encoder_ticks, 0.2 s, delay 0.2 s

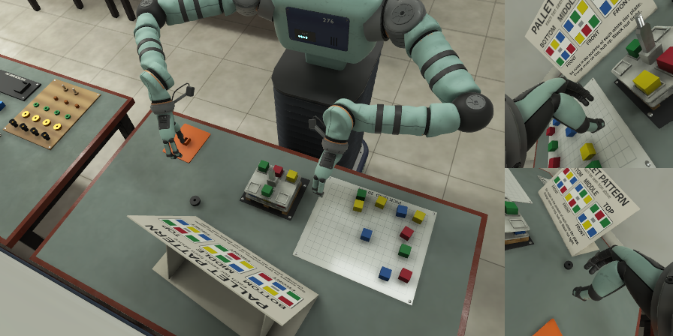R joints 66 76 -54 105 94 -60 46, 560 -249 149, -5 14 -99, 94 33 0, 38, tips 12 13 105, 18 64 105, 3 64 105. L joints 72 62 -69 125 70 -96 113, 492 161 97, 1 2 -100, -100 -2 -1, 38, tips 12 -14 104, 18 -65 105, 4 -64 105. Torso joints 206. Base. Camera 1024 313 1008, -46 -32 -83, -43 89 -11
2796,2918,1433,3238,3122,1363,2569,38,12,13,105,18,64,105,3,64,105,2869,2758,1267,3468,2847,956,3331,38,12,-14,104,18,-65,105,4,-64,105,206,0,0,2048

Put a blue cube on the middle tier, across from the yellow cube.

2797,2917,1433,3238,3122,1363,2569,39,13,13,105,18,65,105,3,64,105,2795,2895,1294,3383,2791,1202,3094,38,12,-13,104,18,-65,105,4,-64,105,205,0,0,2048
